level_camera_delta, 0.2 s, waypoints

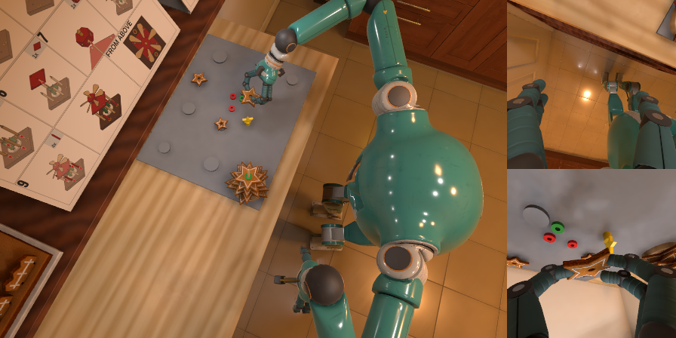R 7 953 584, -46 81 -36, 53 -7 -84, 36, tips 0 -31 131, 12 26 132, -12 19 129. L 140 829 -37, -1 100 -1, 10 1 100, 126, tips 0 75 145, 12 -74 147, -12 -74 147. Base. Camera 1058, 2 95 31, 100 -2 0

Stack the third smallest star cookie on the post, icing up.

R500460410498497500486t500503500i500495498m500500500 L501501500 B500500500
